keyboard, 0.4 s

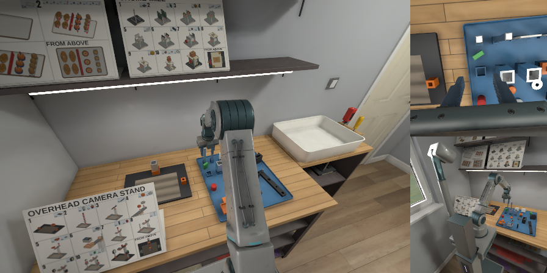R 12 608 675, -3 99 11, 96 0 30, 50. Base. Camera 775, 0 59 81, 100 0 0

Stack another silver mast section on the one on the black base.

> d68 f29 w2 i2
